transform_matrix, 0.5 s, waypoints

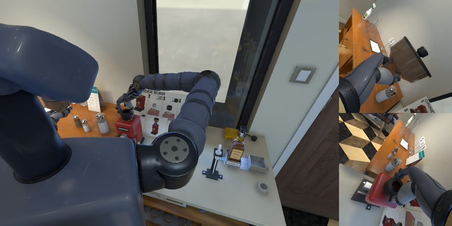R 580 -96 236, 0 0 -100, 59 81 0, 52, tips 16 13 124, 24 80 125, 5 80 125, -10 41 57, -22 42 51. L 589 172 303, 75 -66 -4, -66 -75 4, 18, tips 18 -38 124, 24 -80 129, 3 -63 127, -13 -113 120, -31 -111 98. Base. Camera -161 -162 763, 78 -18 -59, -23 -97 0
right matrix: -0.808 0.589 0.001 0.580 0.589 0.808 -0.003 -0.096 -0.003 -0.002 -1.000 0.236; gripper: 0.052; thumb: 0.016 0.013 0.124; index: 0.024 0.080 0.125; middle: 0.005 0.080 0.125; ring: -0.010 0.041 0.057; little: -0.022 0.042 0.051
left matrix: 0.062 -0.656 0.752 0.589 0.005 -0.754 -0.657 0.172 0.998 0.044 -0.044 0.303; gripper: 0.018; thumb: 0.018 -0.038 0.124; index: 0.024 -0.080 0.129; middle: 0.003 -0.063 0.127; ring: -0.013 -0.113 0.120; little: -0.031 -0.111 0.098
base: 0.000 0.000 0.000

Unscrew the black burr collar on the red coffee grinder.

right matrix: -0.976 -0.216 0.000 0.581 -0.216 0.976 -0.001 -0.097 0.001 -0.001 -1.000 0.236; gripper: 0.037; thumb: 0.017 0.045 0.117; index: 0.023 0.065 0.123; middle: 0.006 0.064 0.121; ring: -0.011 0.042 0.056; little: -0.021 0.041 0.052
left matrix: 0.062 -0.656 0.752 0.589 0.004 -0.754 -0.657 0.173 0.998 0.044 -0.044 0.303; gripper: 0.003; thumb: 0.021 -0.057 0.118; index: 0.022 -0.069 0.128; middle: 0.003 -0.059 0.126; ring: -0.014 -0.113 0.120; little: -0.031 -0.112 0.097
